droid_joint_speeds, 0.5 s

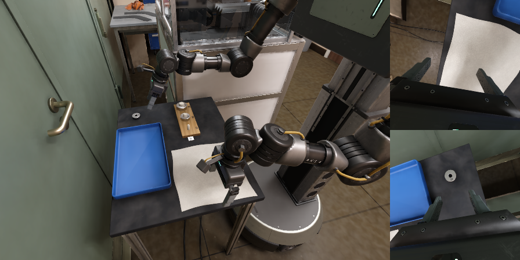R joints 22 4 4 80 -8 -75 9, 642 -316 78, 46 -5 -89, -9 -100 0, 64. L joints 9 -1 -17 101 -2 -102 19, 477 157 69, 15 0 -99, 0 -100 0, 110. Torso joints 802. Base. Camera 627 432 594, -19 -70 -69, -97 26 0

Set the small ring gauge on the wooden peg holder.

[0.36, 0.02, -0.10, -0.70, 0.08, 0.37, -0.02, 0.42, 0.00, 0.00, 0.00, 0.01, 0.00, 0.00, 0.00, 0.00, 0.000, 0.000, 0.000, 0.000]
